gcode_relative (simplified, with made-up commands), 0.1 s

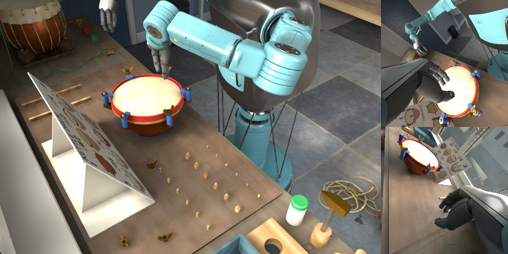R 502 -330 211, 0 0 -100, 62 78 0, 26, tips 15 26 125, 24 67 126, 6 67 125. L 464 143 270, 0 0 -100, 10 100 0, 27, tips 16 -25 125, 24 -67 125, 6 -68 125. Base. Camera 727 934 790, -30 -68 -67, -91 41 -1

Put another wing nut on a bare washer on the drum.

T1 G91 G1 X0.0 Y0.0 Z0.0 A0.0 B0.0 C0.0 S26.6
T2 G91 G1 X6.0 Y15.2 Z-5.6 A0.0 B0.1 C6.8 S27.0
